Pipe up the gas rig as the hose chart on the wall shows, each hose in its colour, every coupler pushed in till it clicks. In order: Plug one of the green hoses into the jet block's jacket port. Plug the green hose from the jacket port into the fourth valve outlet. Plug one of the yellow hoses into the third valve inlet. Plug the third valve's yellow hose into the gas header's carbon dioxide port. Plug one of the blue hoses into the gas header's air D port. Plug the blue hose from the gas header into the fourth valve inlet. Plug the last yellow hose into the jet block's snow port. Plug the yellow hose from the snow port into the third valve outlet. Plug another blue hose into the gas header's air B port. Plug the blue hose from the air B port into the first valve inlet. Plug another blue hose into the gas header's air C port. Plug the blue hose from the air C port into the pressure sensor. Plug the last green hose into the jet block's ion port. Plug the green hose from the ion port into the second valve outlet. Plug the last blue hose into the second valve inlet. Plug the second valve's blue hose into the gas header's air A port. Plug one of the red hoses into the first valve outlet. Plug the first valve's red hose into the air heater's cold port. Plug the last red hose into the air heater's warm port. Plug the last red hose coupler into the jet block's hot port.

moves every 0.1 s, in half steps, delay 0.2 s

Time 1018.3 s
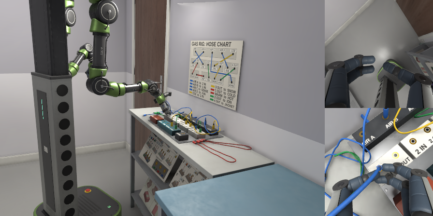C514 R513611655553584493484501401000t500494627i512514632m488498626e412557590 L365570743485594529595522478016t500517630i512484631m488484631e336556659

hold
R499512497
R500512500
hold
R500512500
hold
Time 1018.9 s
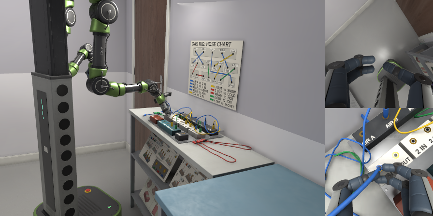C514 R513611655553584492484501401000t500494627i512514632m488498626e412557590 L365570743485594529595522478016t500517630i512484631m488484631e336556659

hold
R504512497
R506512496
Rt500518486i500478487
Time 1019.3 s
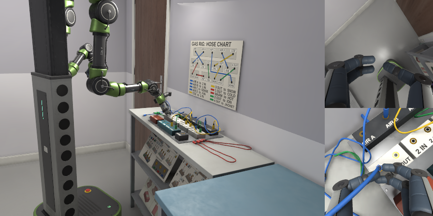C514 R513611655553584492484501401000t500494627i512514632m488498626e412557590 L365570743485594529595522478016t500517630i512484631m488484631e336556659

Rt500510493i500482491m500492496
R507500508500500500500t500510493
Rt500510493m500492496
Rt500511492m500491496
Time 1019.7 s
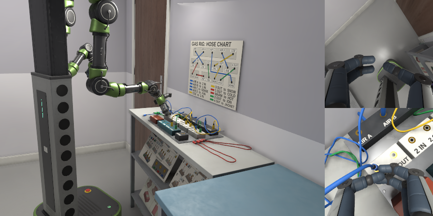C514 R513613654552585492484501401000t500502622i512507628m488497625e412557590 L365570743485594530595522478016t500517630i512484631m488484631e336556659

Ri500482490m500491495
R502502501500500500500t500511491m500490495
hold
Ri500482490m500491495
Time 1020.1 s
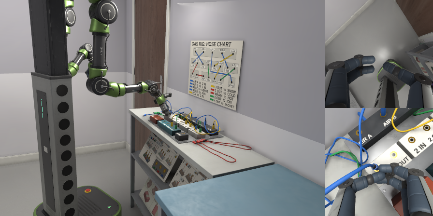C514 R513613654552585492483501401000t500503623i512507629m488497626e412557590 L365570743485594530595522478016t500517630i512484631m488484631e336556659

Rt500510490i500482490
hold
Rt500507492i500484492m500494497
R504502506t500504495i500487494m500497499
R505500512t500501498i500490496m500500501
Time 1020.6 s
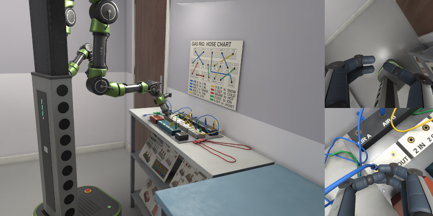C514 R513613653552585492483501401000t500503623i512506629m488497625e412557590 L365570743485594530595522478016t500517630i512484631m488484631e336556659

R507500517499498497500t500498500i500494498m500503503
R507500517t500495502i500497500m500506505
Rt500492504i500498501m500508506
Rt500493503
hold
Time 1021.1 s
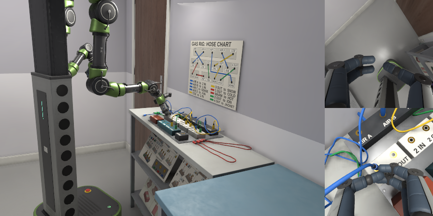C514 R513612654552585491483500401000t500501623i512508630m488498626e412557590 L365570743485594530595522478016t500517630i512484631m488484631e336556659

Rt500494502m500508505
hold
Rt500494502m500509505
Rt500494502
R506500505i500493497
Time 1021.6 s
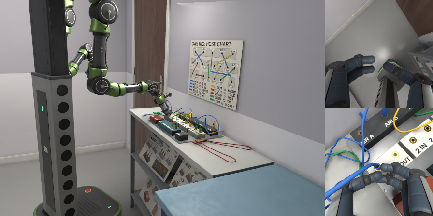C514 R513612655553585491484500401000t500497623i512511632m488498627e413557590 L365570743485594530595522478016t500517630i512484631m488484631e336556659

R504498505m500510506
R504496505
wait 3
R501494503t500495502
R499494502t500491503i500496498m500513506
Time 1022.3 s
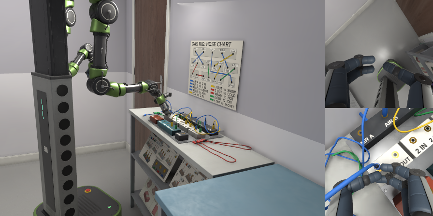C514 R513612655552585491484500401000t500496623i512511632m488498627e412557590 L365570743485594529595522478016t500517630i512484631m488484631e336556659

Rt500486503i500501498m500518505
R498496499t500487503i500504498m500517503
R496498500i500504498m500514502
R492496498501500498500t500497501i500503498m500509500
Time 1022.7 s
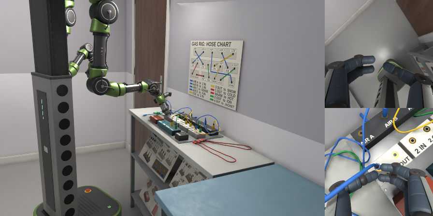C514 R513611655553585492484500401008t500485626i512512632m488509631e412557590 L365570743485594529595523478016t500517630i512484631m488484631e336556659

R490494497506500488500t500500501i500502499
R489488495510500476500t500501501i500501500m500502499
R489482495512500468500t500502501m500498499
R493478496513500466500m500497500
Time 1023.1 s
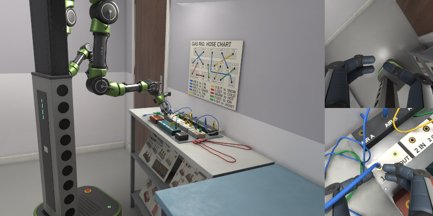C514 R512611655555583493484502401020t500480628i512516630m488520631e410556588 L365570743485594529595523478016t500517630i512484631m488484631e336556659

R495482497509500473500m500497500
R498488499506500483500m500498500
Rt500501501i500499500
R500498500502500496500m500499500
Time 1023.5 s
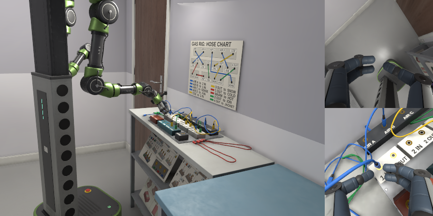C514 R511608654568573498485511402018t500482629i512516630m488518631e405555583 L365570743485594529595522478016t500517630i512484631m488484631e336556659

Rt500501501m500498500
hold
Rm500499500
hold
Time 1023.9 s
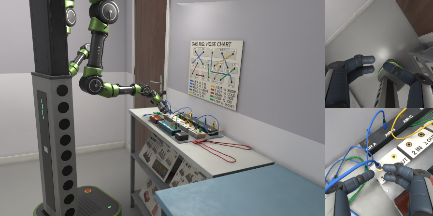C514 R511607655570571498485512402015t500483630i512515630m488516631e405555583 L365570743485594529595523478016t500517630i512484631m488484631e336556659

R505498498t500501500
R517496497500500504500
R521496497
R517496497
hold
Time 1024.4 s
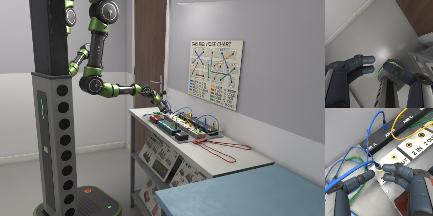C514 R512607655570572498485512402015t500484630i512515630m488515631e405555584 L365570743485594529595522478016t500517630i512484631m488484631e336556659

hold
hold
hold
Rt500505500i500495500m500495500
hold
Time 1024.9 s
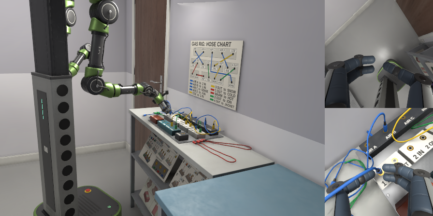C514 R514607654568573498485512402014t500484630i512515630m488515631e406556585 L365570743485594529595523478016t500517630i512484631m488484631e336556659

Rt500505500i500495500m500495500
Rt500505500i500495500m500495500
Rt500505500i500495500m500495500
Rt500505500i500495500m500495500
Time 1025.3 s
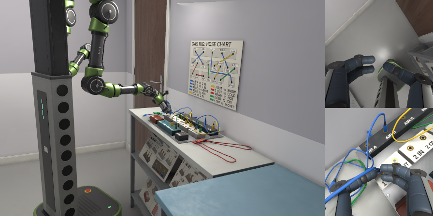C514 R514607654569573498485512402005t500489630i512511630m488511631e406556585 L365570743485594529595523478016t500517630i512484631m488484631e336556659

Rt500500499i500500499m500495500
Rt500499499i500500499m500495499
Rm500495500
Rt500505497i500496498m500498498
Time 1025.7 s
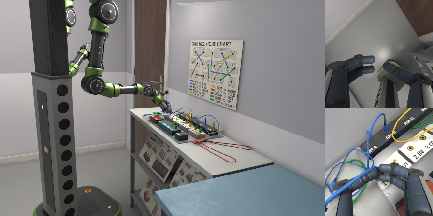C514 R514607654569573498485512402000t500491630i512509631m488505631e406556585 L365570743485594529595522478016t500517630i512484631m488484631e336556659

R499502497t500506497m500499498
R499504497t500506497i500496498m500499498
R499510497t500506497i500495498
R497512496m500498499
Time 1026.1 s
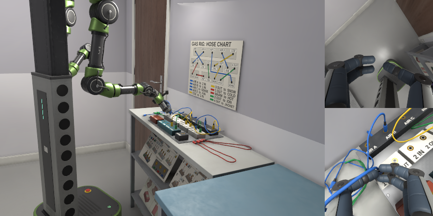C514 R514607654569573498485512402000t500492629i512508630m488502629e406556585 L365570743485594529595523478016t500517630i512484631m488484631e336556659

R498514495t500507496i500494497
R498514495
Rt500508496i500493497m500497498
hold
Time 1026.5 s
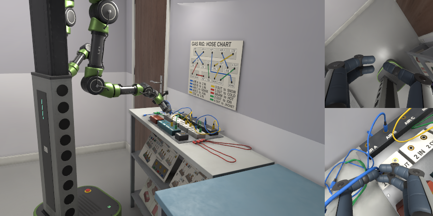C514 R514607655569572499485513402000t500492629i512509631m488502629e406555585 L365570743485594529595522478016t500517630i512484631m488484631e336556659

hold
R499516493t500509495i500492496m500497498
R499520493 L501498498
R495520493t500510494i500491496m500496498
hold
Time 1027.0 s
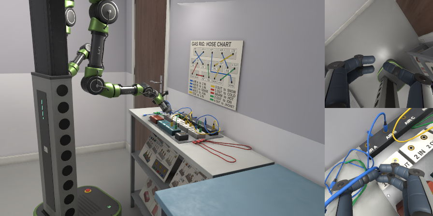C514 R515607655569572499485513402000t500492629i512509631m488501629e406556586 L365570743485594529595522478016t500517630i512484631m488484631e336556659

hold
Rt500511493i500490495m500496497
hold
hold
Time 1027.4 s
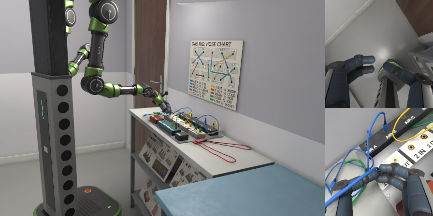C514 R514608655569572499485513402000t500492628i512509631m488500628e406555585 L365570743485594529595522478016t500517630i512484631m488484631e336556659

Rt500512492i500489494m500495497
R499518493
Rt500513491i500488493m500495496
R497520492
R495520493
R494520490t500514490i500487493m500494496
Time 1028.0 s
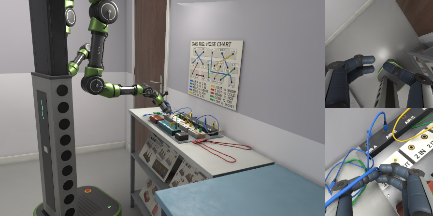C514 R514608655569572499485513402000t500493628i512509630m488499627e406556586 L365570743485594529595522478016t500517630i512484631m488484631e336556659

R497520489
R499520488
R502520492t500516489i500486492
R501518494
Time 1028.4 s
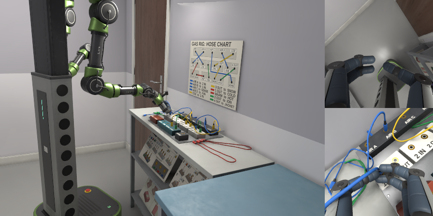C514 R514608654570572499485513402000t500493627i512509630m488499627e406555585 L365570743485594529595522478016t500517630i512484631m488484631e336556659

R499514497i500485492m500493496
R496512495
R495512493t500517488i500484491m500493495
hold
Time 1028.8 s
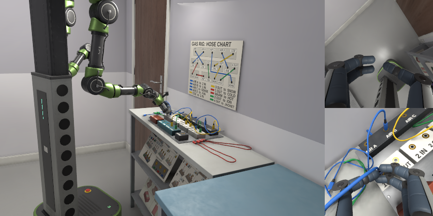C514 R515609655569572499485513402000t500493627i512509630m488498627e407556586 L365570743485594529595522478016t500517630i512484631m488484631e336556659

Rt500518487m500493494
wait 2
R499506497t500516488i500485491m500494495
R501502503t500508494i500493495m500503499
R503500504t500496500i500503499m500513502
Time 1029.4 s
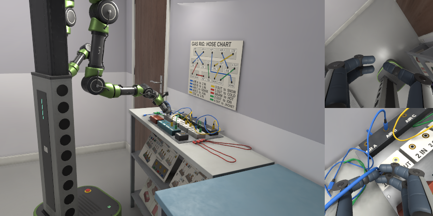C514 R515609655569572499485513402000t500493627i512509630m488498627e407556586 L365570743485594529595522478016t500517630i512484631m488484631e336556659

R501500503t500490502i500507500m500517503
R493496501t500488503i500507501
R484492501t500491503i500507502
R472482497t500497501i500503501m500504502
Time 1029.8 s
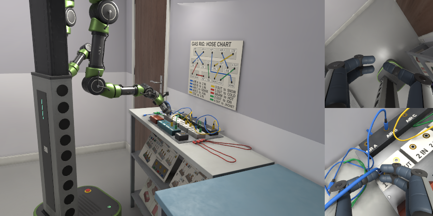C514 R515609655569573498485512402010t500485628i512514630m488512629e407556586 L365570743485594529595523478016t500517630i512484631m488484631e336556659

R463470493i500500501m500502501
R459458484t500501500i500499500
R457446474
R449436467
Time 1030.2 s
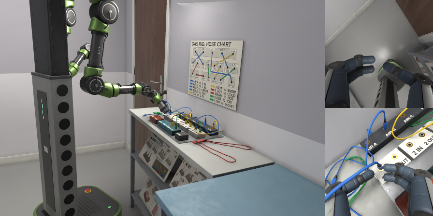C514 R510605655568573498485512402017t500482630i512516631m488516631e404555582 L365570743485594529595523478016t500517630i512484631m488484631e336556659

R439428466
R431424472
R429422480
R434428489
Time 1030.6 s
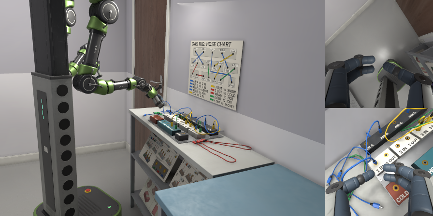C514 R502596650568573498485512402016t500483630i512516631m488516631e399553577 L365570743485594529595523478016t500517630i512484631m488484631e336556659

R444440496
R463460501
R481480502
R493494501
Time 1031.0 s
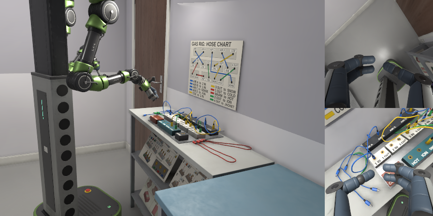C514 R492584649569573498485512402016t500483630i512516631m488516631e395549567 L365570743485594529595522478016t500517630i512484631m488484631e336556659

hold
hold
hold
hold
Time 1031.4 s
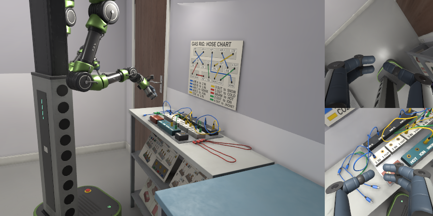C514 R490583649569573498485512402016t500483630i512516631m488516631e395548565 L365570743485594529595523478016t500517630i512484631m488484631e336556659

hold
hold
hold
hold
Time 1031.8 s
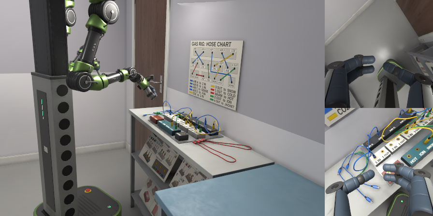C514 R490583649569573498485512402016t500483630i512516631m488516631e396548565 L365570743485594529595522478016t500517630i512484631m488484631e336556659

hold
R497498501500498500500 B500500499
R495498504 B500500497
R494498508500496500500 B501500494
R492500512 B502500491
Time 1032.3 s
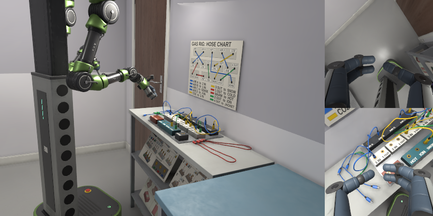C514 R490583649569573498485512402016t500483630i512516631m488516631e395548565 L365570743485594530595522477016t500517630i512484631m488484631e336556659

R491500518500494500500 B503499489
R489500521500494500500 B503499487
R487500525500492500500 B503499485
R484500528500492500500 B503500482
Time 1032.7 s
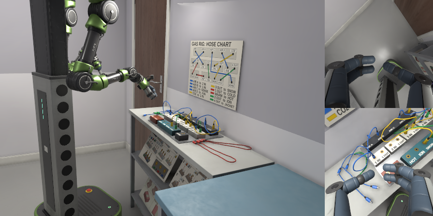C514 R490582648569573498485512402016t500483630i512516631m488516631e396549565 L369570744485594530594522475016t500517630i512484631m488484631e337556660

R482500531502490501500 B504500480
R480500535502490501500 B504500479
R478500538500490500500 B505499478
R477500540500490500500 B505499477
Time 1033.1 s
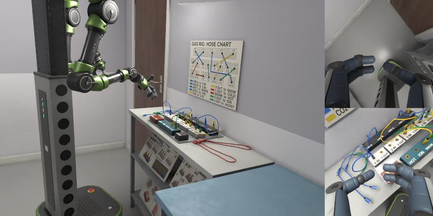C514 R491583647569573498484512402016t500483630i512516631m488516631e397549563 L378570744487594531592522469016t500517630i512484631m488484631e342556663

R477500540500488500500 B505499476
R479500541500488500500 B505499476
R477498540500488500500 B505499476
R476498542500488500500 B505499476
